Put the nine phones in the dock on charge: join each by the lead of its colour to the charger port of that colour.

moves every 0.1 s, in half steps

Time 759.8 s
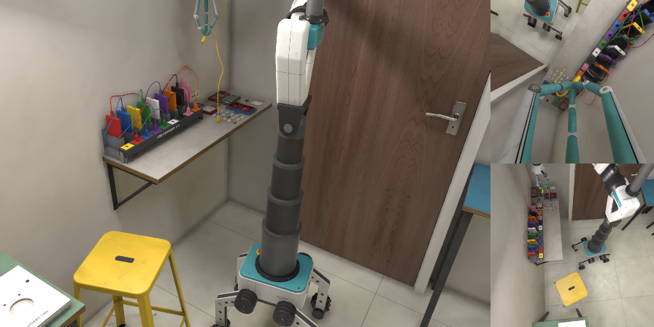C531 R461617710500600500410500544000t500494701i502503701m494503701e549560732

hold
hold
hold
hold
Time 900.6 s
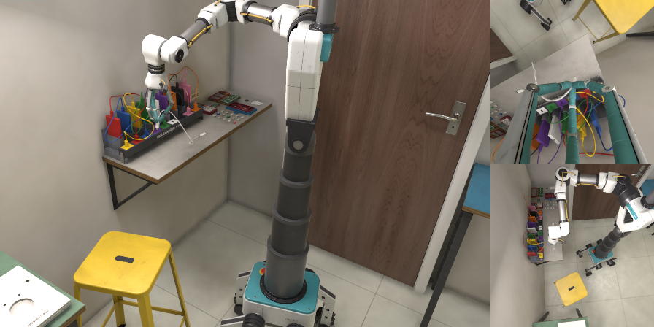C531 R422679626494599511400494496001t500493700i505503699m494504700e489582677

R532444585e555464551
R530448589506498496500
R528452591506498498500
R528454591506496498500
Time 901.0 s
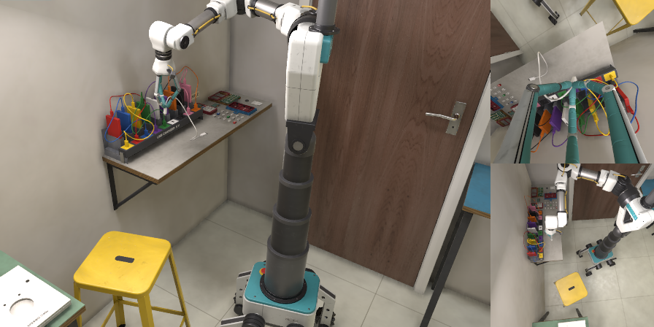C531 R427671639495599513400496495001t500493700i505503699m494504700e499577686

R526458593506496498500
R524458595506496496500
R516460596506498496500e551484533
R504464596506498498500e541484525
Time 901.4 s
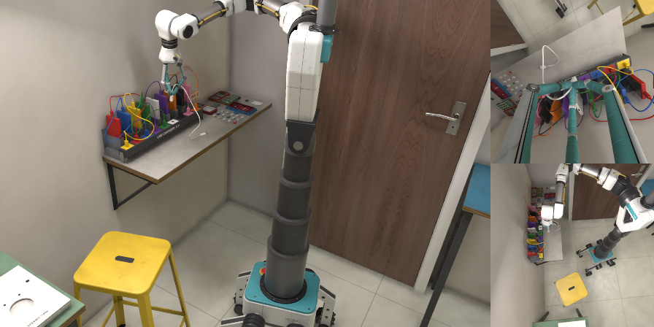C531 R431664658496599516400498492001t500493700i505503699m494504700e509575693

R488470590506498498500
R472478583506498498500
R456486573506498498500
R442490565
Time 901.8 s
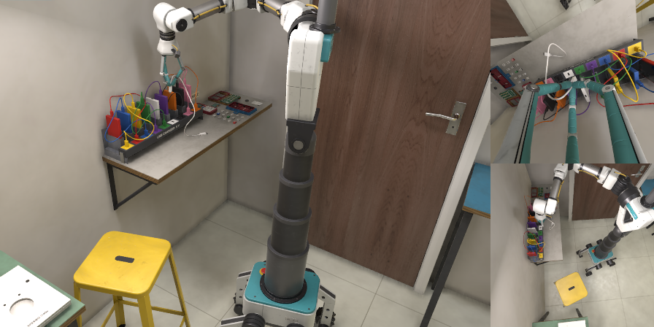C531 R426661673497598519400499491001t500493700i505503699m494504700e511573694

R435496556504498500500
R429498550504498500500
R427502548504498500500e453506467
R427504544504498500500
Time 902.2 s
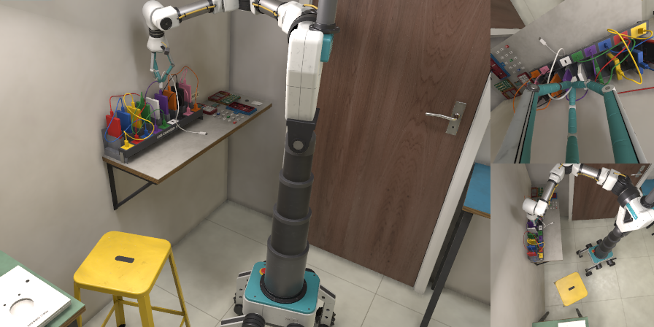C531 R415661681498598520400500490001t500493700i505503699m494504700e505574690

R435514538
R447522531
R462532519
R474536509
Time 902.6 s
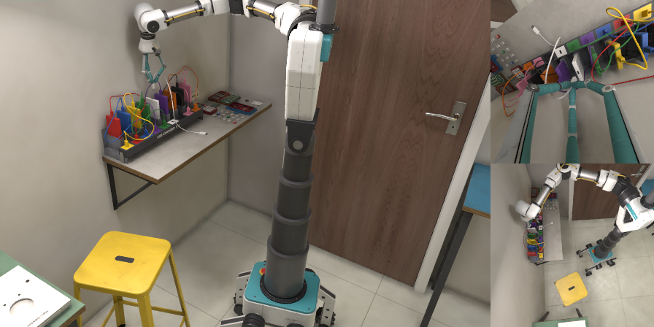C531 R405665687498598521401500490001t500493700i505503699m494504700e497577684

R486526502
R496512500
hold
hold
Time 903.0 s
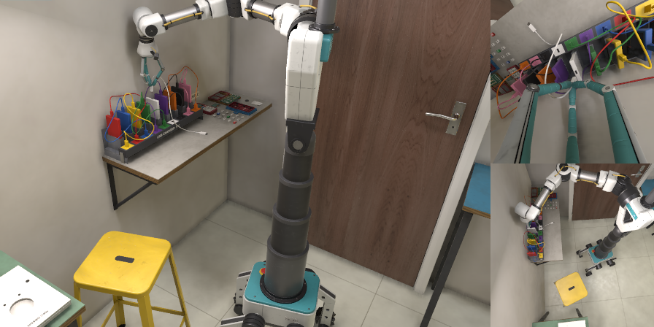C531 R403668688498598521401500490001t500493700i505503699m494504700e495579683

R500504492508496498500
R498510488516494494500
R494518482522494491500
R494520480522494489500
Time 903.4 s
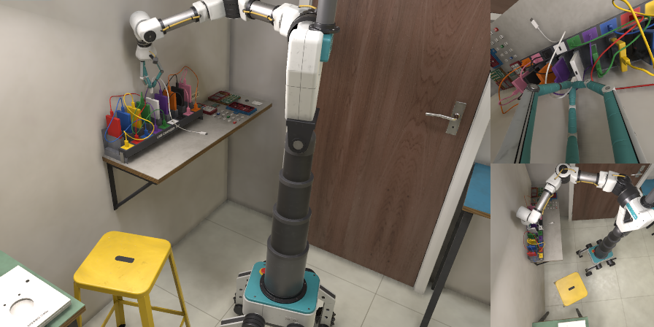C531 R403670687500596530401504487001t500493700i505503699m494504700e492580680

R496522484516496492500
R500522490510496494500
R502514496506498498500e488508488
Re492504492
